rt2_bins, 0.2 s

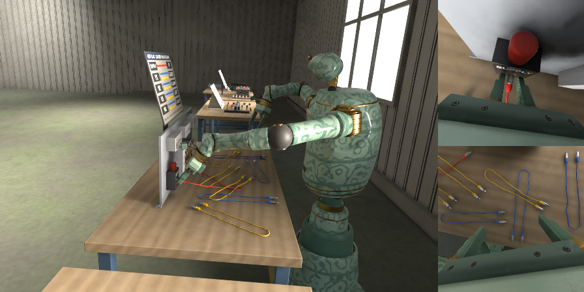R 387 -324 1068, 38 15 -91, 38 -93 1, 110. L 714 254 936, 59 -1 -81, -2 -100 0, 25. Base. Camera 494 1473 1429, 5 -96 -27, -100 -6 4

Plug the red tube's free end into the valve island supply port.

0 128 128 128 128 128 128 0 124 128 132 128 128 128 198 128 128 128
